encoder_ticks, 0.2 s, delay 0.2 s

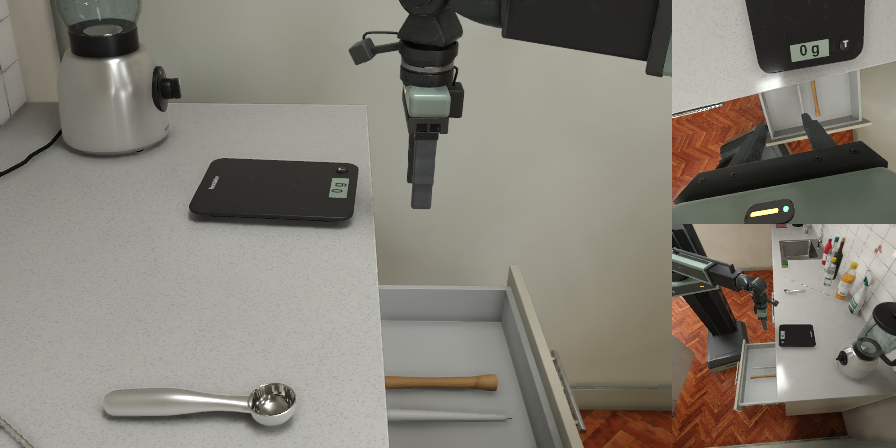R joints -45 132 0 -90 -32, 513 460 965, 0 0 -100, 97 -23 0, 60. Torso joints 721. Camera -339 771 1418, 85 -20 -49, -23 -97 1
1538,132,2046,1026,1688,60,721

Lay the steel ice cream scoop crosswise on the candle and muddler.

1442,145,2051,1023,1789,60,721
